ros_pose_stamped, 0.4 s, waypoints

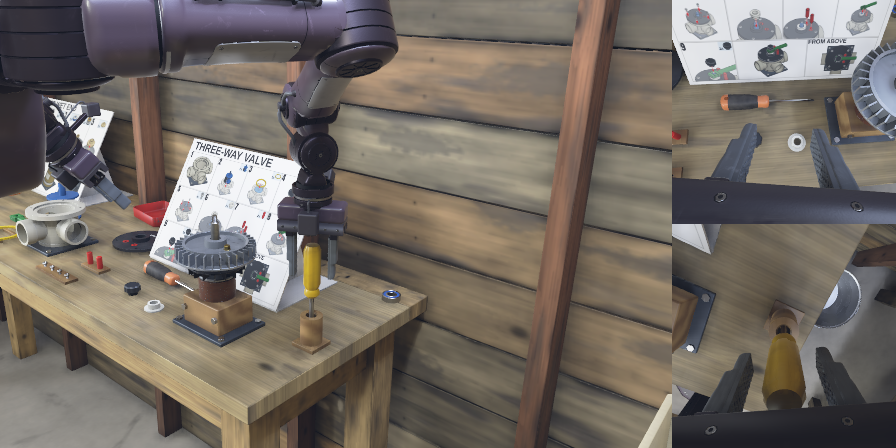R 526 -229 947, 0 0 -100, 32 -95 0, 56. L 462 157 1028, 60 -21 -77, -34 -94 0, 48. Base. Camera -319 -720 1373, 83 44 -33, 48 -88 3
right_pose: {position: {x: 0.5264, y: -0.2293, z: 0.9471}, orientation: {x: 0.987, y: 0.164, z: -0.001, w: 0.001}}
right_gripper: {position: 0.0561}
left_pose: {position: {x: 0.4617, y: 0.1566, z: 1.0276}, orientation: {x: 0.926, y: -0.160, z: 0.336, w: 0.058}}
left_gripper: {position: 0.0483}
base: {forward: 0.0000, left: 0.0000, turn_left: 0.000}

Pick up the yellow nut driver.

right_pose: {position: {x: 0.5268, y: -0.2291, z: 0.9302}, orientation: {x: 0.987, y: 0.164, z: -0.002, w: -0.001}}
right_gripper: {position: 0.0161}
left_pose: {position: {x: 0.4616, y: 0.1568, z: 1.0275}, orientation: {x: 0.927, y: -0.161, z: 0.335, w: 0.057}}
base: {forward: 0.0002, left: 0.0001, turn_left: 0.000}
